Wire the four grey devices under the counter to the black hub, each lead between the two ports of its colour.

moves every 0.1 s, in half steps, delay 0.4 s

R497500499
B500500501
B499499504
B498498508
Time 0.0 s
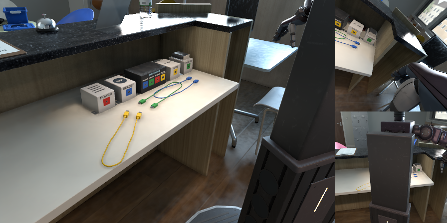C530 R627558505500600500464500593080t513490603i518589604m503590605r489590602l476588586e686488448

B497496513
B496495517
B494494522
B494493525
R497498499 B493492529
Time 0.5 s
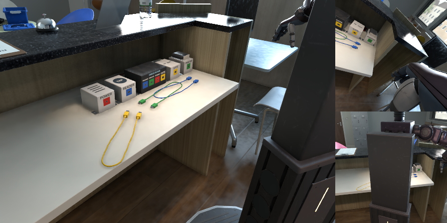C530 R626558505500600500463500593080t513490603i518589604m503590605r489590602l476588586e686487449

B492491533
B491490537
B490489541
B489488545
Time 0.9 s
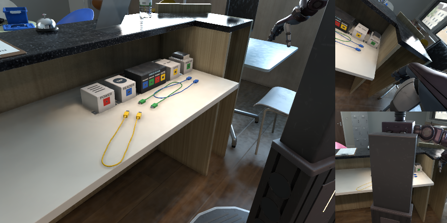C530 R621558506500600500457500590080t513490603i518589604m503590605r489590602l476588586e685487454

B489487548
B488485552
B487484556
B486484559
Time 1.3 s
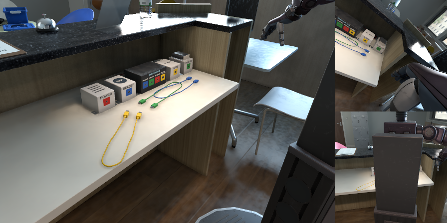C530 R614558508500600500447500585080t513490603i518589604m503590605r489590602l476588586e683487463

B486483561
B485482565
B485481567
B484480570
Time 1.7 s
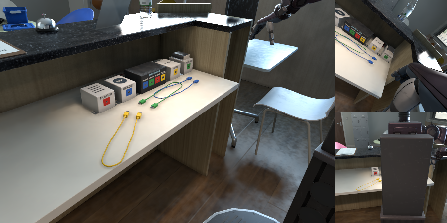C530 R602558508500600500434500576080t513490603i518589604m503590605r489590602l476588586e678487475

B483479573
B483479574
B483479576
B482478579
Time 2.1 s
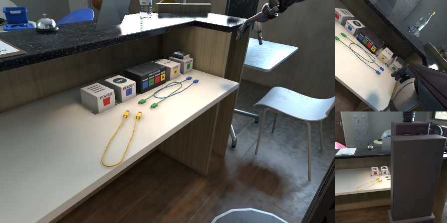C530 R587558506500600500420500559080t513490603i518589604m503590605r489590602l476588586e666487492

B482477580
B481477581
B481476584
B481476584
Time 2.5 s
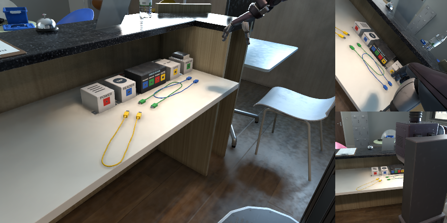C530 R574558501500600500409500542080t513490603i518589604m503590605r489590602l476588586e656487502

B481476585
B480476587
B480475587
B480475588
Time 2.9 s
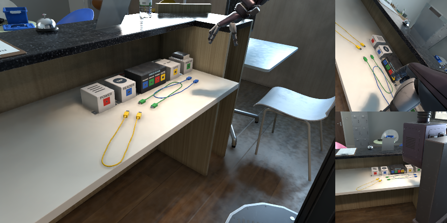C530 R559558492500600500402500518080t513490603i518589604m503590605r489590602l476588586e639487512

B481475587
B481475587
B480475588
B480475588
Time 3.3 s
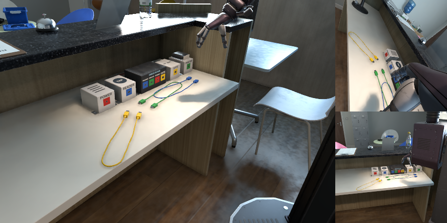C530 R546558478500600500400500492080t513490603i518589604m503590605r489590602l476588586e618487519

B480475586
B481476584
B481476584
B481477583
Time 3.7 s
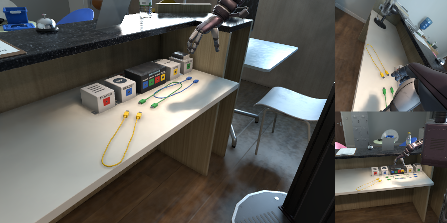C530 R537558462500600500406500466080t513490603i518589604m503590605r489590602l476588586e596487520

B482477581
B482477581
B482478578
B482479576
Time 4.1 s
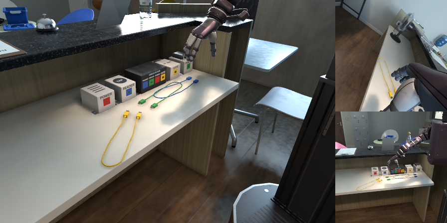C530 R534558444500600500418500443080t513490603i518589604m503590605r489590602l476588586e575487515

B483479573
B484480572
B485481569
B485482565
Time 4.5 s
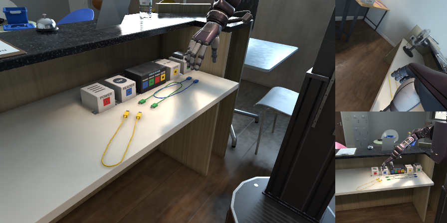C530 R534558426500600500434500425080t513490603i518589604m503590605r489590602l476588586e557487505

B485482564
B486483560
B487484556
B487485554
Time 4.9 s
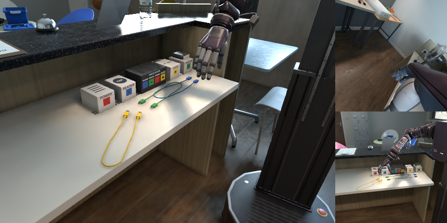C530 R538558411500600500451500413080t513490603i518589604m503590605r489590602l476588586e544487494

B488486551
B489487546
B490488543
B491489539
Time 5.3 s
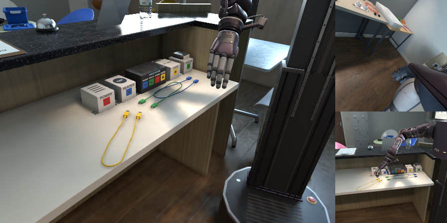C530 R544558400500600500468500405080t513490603i518589604m503590605r489590602l476588586e534487482

B492491535
B492492531
B493493528
B494493524
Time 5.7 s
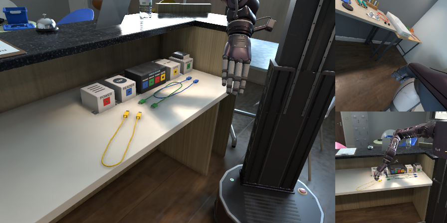C530 R550558391500600500482500402080t513490603i518589604m503590605r489590602l476588586e529487471

B496495519
B496496514
B497497510
B498498506
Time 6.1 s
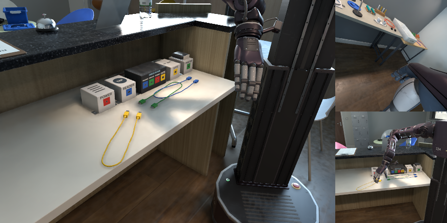C530 R555558386500600500492500400080t513490603i518589604m503590605r489590602l476588586e526487464

hold
hold
hold
R502502499
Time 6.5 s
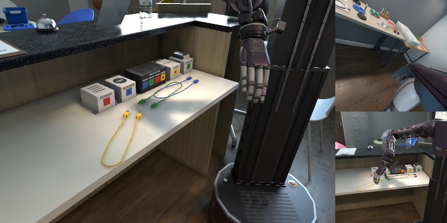C530 R557558384500600500497500400080t513490603i518589604m503590605r489590602l476588586e525487460

R502508499e500508500
R502518499e500518500
R502530499e499528498
R502538499e499536498
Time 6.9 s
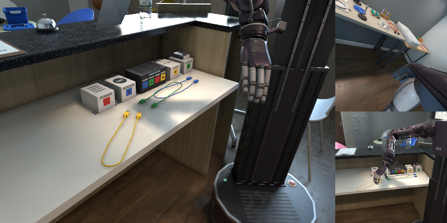C530 R557558384500600500497500400080t513490603i518589604m503590605r489590602l476588586e524487460

R502546499e500546500
R502554499e503554501
R502554499e503554503
R502544499e501546502
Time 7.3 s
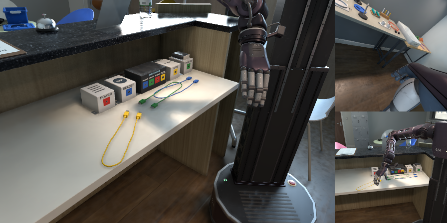C530 R557561384500600500497500400080t513490603i518589604m503590605r489590602l476588586e525491460

R504544501e500544500
R504546501e500544500
R502544499e500542500
R502540499e500538500
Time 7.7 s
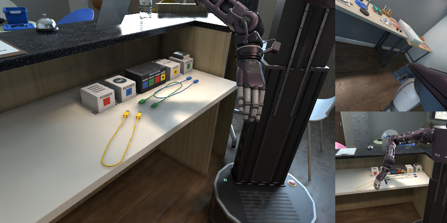C530 R557572384500600500497500400080t513490603i518589604m503590605r489590602l476588586e525501460

R502536499e497534499
R502538499e497538499
R502544499e498544501
R503548501e500548500
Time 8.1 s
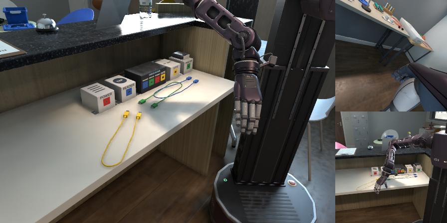C530 R557581384500600500497500400080t513490603i518589604m503590605r489590602l476588586e525510460

R502548499e500548500
R502548499e500548500
R502548499e500546500
R502546499e500546500
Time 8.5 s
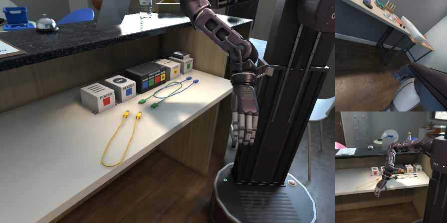C530 R557589384500600500497500400080t513490603i518589604m503590605r489590602l476588586e525519460

R502546499e500544500
R503544501e500544500
R502544499e500544500
R502544499e500544500
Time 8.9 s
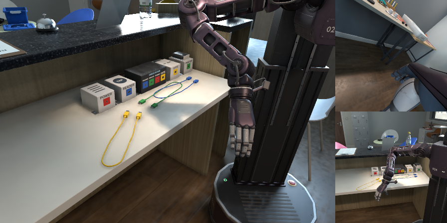C530 R557599384500600500497500400080t513490603i518589604m503590605r489590602l476588586e525528460

R502542499e500542500
R503542501e500540500
R503540501e499540498
R502538499e497536497
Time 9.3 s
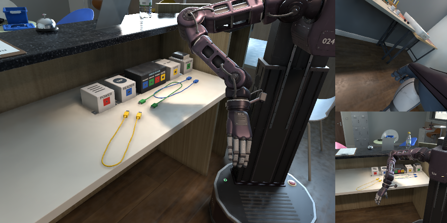C530 R557608384500600500497500400080t513490603i518589604m503590605r489590602l476588586e525538460

R502534499e496530495
R501524497e497522497
R502514499e499514498
hold
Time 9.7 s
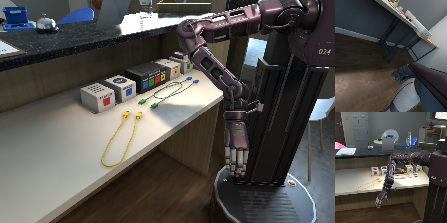C530 R557616384500600500497500400080t513490603i518589604m503590605r489590602l476588586e525546460

hold
hold
R512506498492508503500t500509501i500491501m500491500r500491500l500493504
R523510498485516505500t500512501i500488501m500488500r500488500l500491504
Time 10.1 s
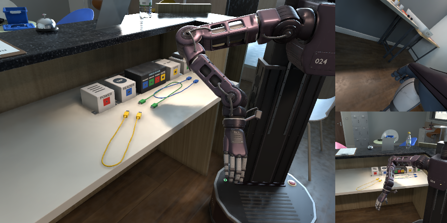C530 R557622384500600500497500400080t513490603i518589604m503590605r489590602l476588586e524551460

R535516498475528509500t500514501i500487500m500488500r500489500l501491504
R544518498470536512500t500511500i500489500m500488500r500489500l501492503
R548520498465542516500t500511500i500488500m500488500r500488500l500484502
R540518501464546519500t500512500i500488500m500488500r500488500l500485501
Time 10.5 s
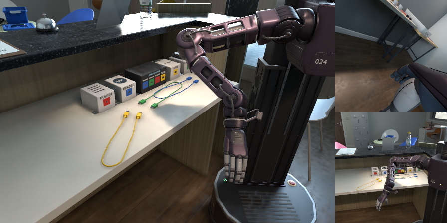C530 R559622384499600497494497400076t513495604i518583606m503584605r490584602l476584588e525553460

R514510510469550521500t500511500i500489500m500488500r500488500l500490500e613612545
R479498520473554520500t500508500i500495500m500495500r500495500e616588555
R437488532479558520500t500503500i500497500m500496500r500495500l500498500e613566562
R409482542485560518500t500500499m500499500e609548557
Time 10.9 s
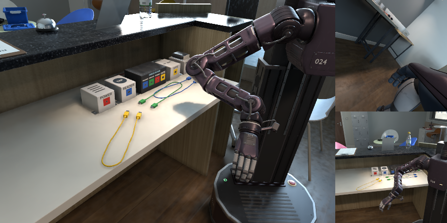C530 R566626383487597478471475408046t513510605i518567605m503569605r490569602l477568592e537578469

R390476549490556514500t501509498i500493499m500496499e600536544
R382472550493552511500t500501500i500499500m500499500e597532523
R379470548497548510500t501509498i500495499m500497499e579528502
R379468548498546507500t499497501i500503500m500501500e547520484
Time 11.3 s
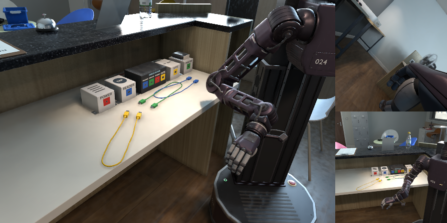C530 R559625387465589472444456430029t513518605i518560605m503560605r490560602l477561592e560597479

R380464550498544507500e522516473
R380462552498544505500
R384460557497544503500t500498500e496510457
R388458560496546501500e491510450
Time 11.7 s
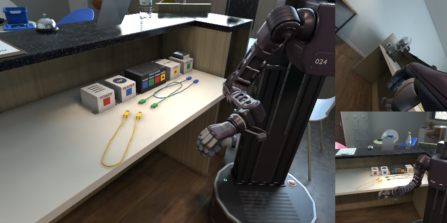C530 R536619398451586484426450455019t513524603i518555605m503558605r490559602l477561592e579603484

R394454566496546499500e494512439
R398450571495544498500e490510429
R407446581492544494500e491506419
R416442593489544491500e486502405
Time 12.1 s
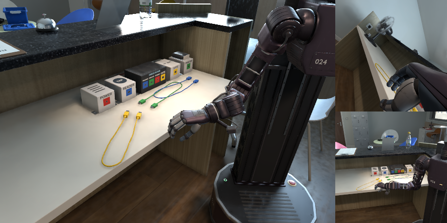C530 R513612410447585498417448480026t512520604i518559605m503559605r490559602l477561592e581606478

R430442603485542488500e482494398
R442448613483538487500e471484393
R458460623481536483500e461474399
R471474631480534479500e448462406
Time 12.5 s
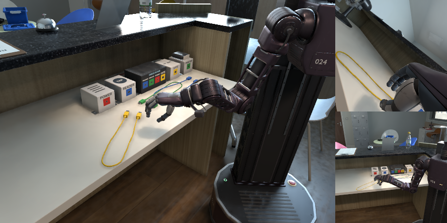C530 R494603427452587510413451509026t513520604i518559605m503559605r490559602l477561592e579608465

R488490636479530477500e440448406
R502508635481526475500e431432410
R514522633480522473500e419420424
R521532626480520473500e406414454
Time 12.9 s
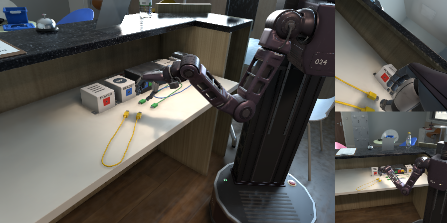C530 R485596450466593510414465537026t513520604i518559605m503559605r490559602l477561592e574606445

R517538610482516479500e412424484
R511540592486512484500e424436507
R501536559493506492500e449454507
R494530532e471468502
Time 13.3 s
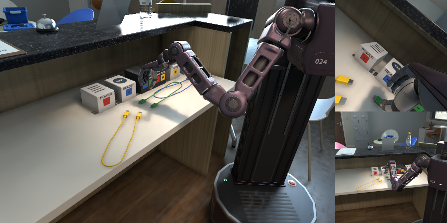C530 R487599476484599500417487555026t513520604i518559605m503559605r490559602l477561592e561594429

R493518511e488484496
hold
hold
R502498499
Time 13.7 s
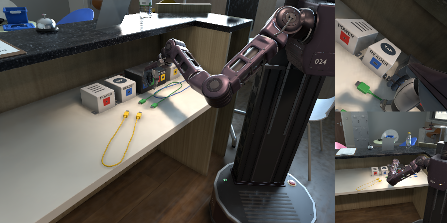C530 R489607491494599491420501561026t513520604i518559605m503559605r490559602l477561592e547581428

hold
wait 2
R502496499
hold
hold
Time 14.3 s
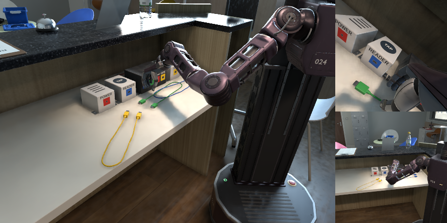C530 R488609492494599492421500561026t513520604i518559605m503559605r490559602l477561592e545579427

hold
R495510485498498501500e498490488
R486522471498496501500e498482477
R479534463500494500500e505488477
R479540465500494500500
R486538473500496500500
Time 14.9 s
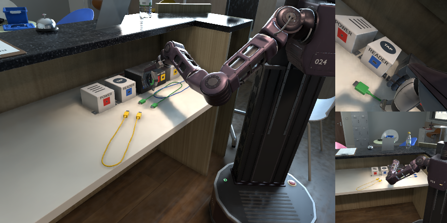C530 R488609492494599492421500561026t513520604i518559605m503559605r490559602l477561592e545579427

R493532486e514520504
R498524494e513520508
R501518497
R502508499
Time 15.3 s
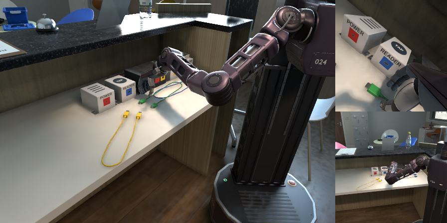C530 R485615485494599491419500558026t513520604i518559605m503559605r490559602l477561592e546577424

hold
Rm500500501
hold
hold
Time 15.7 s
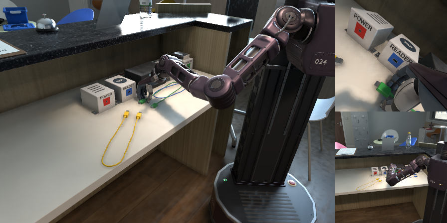C530 R483620484494599491418500558026t513520604i518559605m503559605r490559602l477561592e548580424

R502502499
Rt500504500i500496500m500496500r500495500l500495500
hold
R502502499t500504500i500496500m500496500r500494500l500495500
Rt500504500i500496500m500496500r500494500l500494500
Ri500496500r500494500l500494500
Rt500503500i500496500m500496501r500494500l500494500
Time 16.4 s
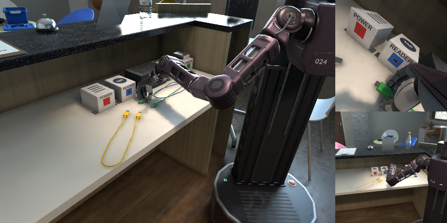C530 R483620484494599491418500558021t513522604i518556605m504556605r490555602l477557592e548580424

Rt500499500i500501500r500494500l500494500
Rm500496501r500494500l500494500
Rm500495500r500494499l500494500
Rm500495500r500494499l501494500
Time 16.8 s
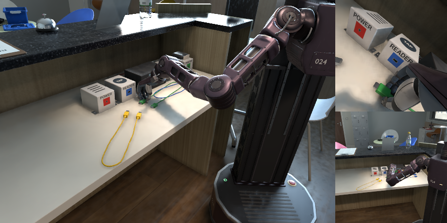C530 R483620484494599491418500558015t513525604i518553605m504553604r489549603l477551592e548580425

Rt500506499i500497500m500500499r500503499l500501500
Rt501515496i500493498m500499499l501505499
Rt502522493i499489497m500496498
Rt502521492i499489496l500503500
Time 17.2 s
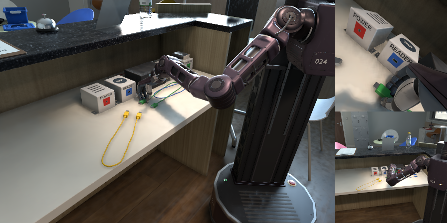C530 R483620484494599491418500558016t513523605i518554605m504549605r489542602l476544592e548580425

Rr500499500
Rt502519493i500488496l500499500
Rm500495498
hold
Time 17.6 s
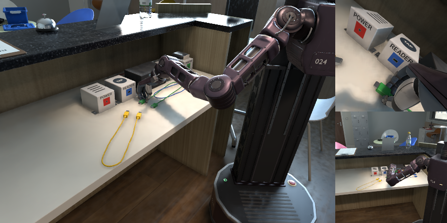C530 R483620484494599491418500558010t513528604i517553605m503548604r489547602l477547591e548580425

hold
R508478499
R517454500
R538432512502500499500e488472483
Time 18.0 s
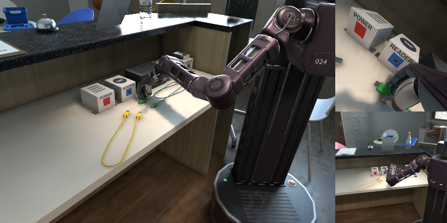C530 R483620484494599491418500558010t513528604i518554606m503548604r489546602l477547592e548580425

R562428527504500499500e477450476
R587442550504500499500e462432481
R603462570505500496500e448424501
R606480586e433420534
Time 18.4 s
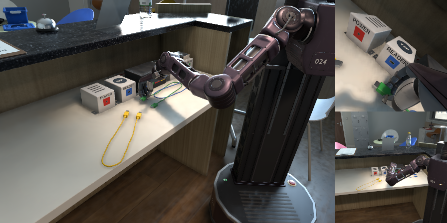C530 R485615484494599491418500558010t513528604i518554606m503548604r489547602l477547592e548579424

R601490596503500497500e422414567
R599494601503500497500e417402603
R596496604e424398634
R592496608e440396663
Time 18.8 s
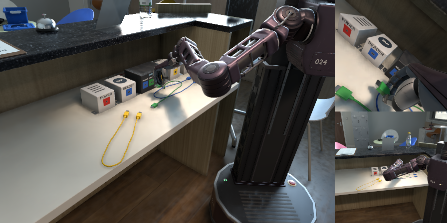C530 R502605494495600494418499558009t513529604i518554606m503548604r489546602l477547592e541568421

R591498608499504498500e464410678
R591500608500514500500e493432668
R592500606502526499500
R584500596504542499500
